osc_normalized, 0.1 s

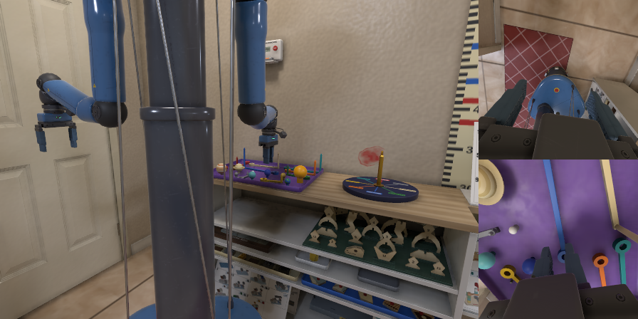R 411 -388 67, 0 0 -100, 67 -74 0, 22. L 281 451 185, 2 3 -100, 76 -65 0, 94. Base. Camera -783 -60 339, 97 -15 -21, -16 -99 -1

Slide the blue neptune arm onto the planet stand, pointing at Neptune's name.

[0.008, -0.005, -0.052, -0.003, 0.006, 0.000, 0.53, 0.000, 0.000, 0.000, 0.000, 0.000, 0.000, -1.00, 0.000, 0.000, 0.000]
